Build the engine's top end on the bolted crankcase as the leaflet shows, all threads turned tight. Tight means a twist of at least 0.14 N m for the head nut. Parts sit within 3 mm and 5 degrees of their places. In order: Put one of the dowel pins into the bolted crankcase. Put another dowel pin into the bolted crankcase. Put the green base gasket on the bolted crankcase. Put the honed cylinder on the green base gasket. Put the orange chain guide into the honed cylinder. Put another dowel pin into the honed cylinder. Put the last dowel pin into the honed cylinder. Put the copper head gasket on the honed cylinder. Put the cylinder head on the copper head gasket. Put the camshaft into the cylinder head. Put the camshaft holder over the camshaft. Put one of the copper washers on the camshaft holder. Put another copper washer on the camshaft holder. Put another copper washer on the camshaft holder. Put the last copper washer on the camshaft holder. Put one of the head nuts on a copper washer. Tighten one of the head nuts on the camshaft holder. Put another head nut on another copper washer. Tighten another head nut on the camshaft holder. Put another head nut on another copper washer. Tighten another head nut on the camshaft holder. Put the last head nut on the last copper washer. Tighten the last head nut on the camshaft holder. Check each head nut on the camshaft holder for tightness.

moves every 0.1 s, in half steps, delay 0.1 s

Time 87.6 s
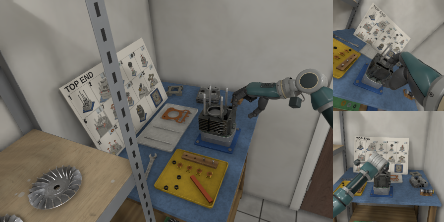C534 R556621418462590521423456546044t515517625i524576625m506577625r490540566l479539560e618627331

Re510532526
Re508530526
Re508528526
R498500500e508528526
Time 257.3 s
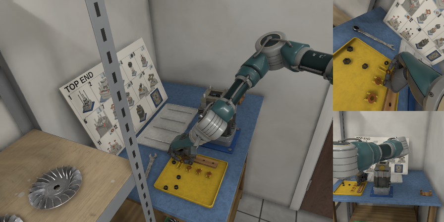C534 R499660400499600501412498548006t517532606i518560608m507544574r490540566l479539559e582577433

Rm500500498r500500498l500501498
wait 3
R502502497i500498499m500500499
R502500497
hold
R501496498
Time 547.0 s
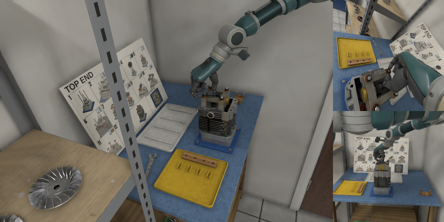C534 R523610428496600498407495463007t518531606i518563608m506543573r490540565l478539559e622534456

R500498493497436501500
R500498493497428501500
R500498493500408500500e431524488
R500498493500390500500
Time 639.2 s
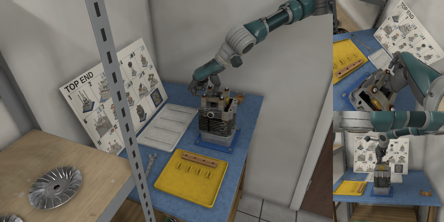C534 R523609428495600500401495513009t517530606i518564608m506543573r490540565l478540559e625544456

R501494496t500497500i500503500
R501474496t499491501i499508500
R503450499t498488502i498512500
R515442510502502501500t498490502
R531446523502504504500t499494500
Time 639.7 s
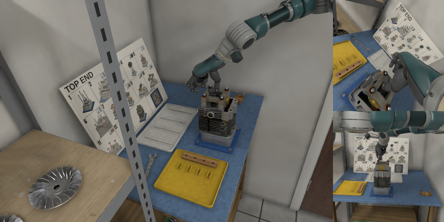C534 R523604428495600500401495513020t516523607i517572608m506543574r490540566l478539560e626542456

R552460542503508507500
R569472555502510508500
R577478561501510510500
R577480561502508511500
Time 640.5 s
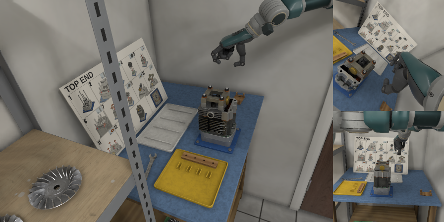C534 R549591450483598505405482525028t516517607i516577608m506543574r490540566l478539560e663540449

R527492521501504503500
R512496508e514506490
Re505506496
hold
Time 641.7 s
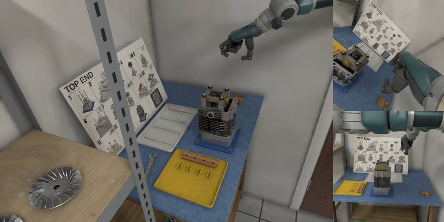C534 R556589456480598506406479528028t516517607i516577608m506543574r490540566l478539560e671541445

done
